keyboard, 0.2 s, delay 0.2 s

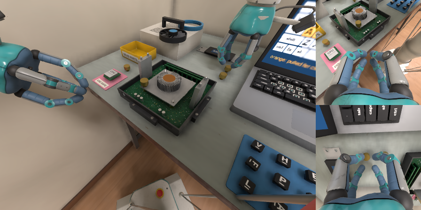R 217 175 319, 0 100 0, -100 0 -5, 29, tips 0 -21 123, 21 0 123, 0 21 124, -20 0 123. L -160 159 173, 81 57 7, 47 -58 -67, 14, tips 0 14 123, 13 0 123, 0 -14 123, -14 0 123. Base. Head -21 50. Camera 1065, 0 77 64, 100 0 0

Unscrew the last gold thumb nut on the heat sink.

R> a35 r6 s15 e17
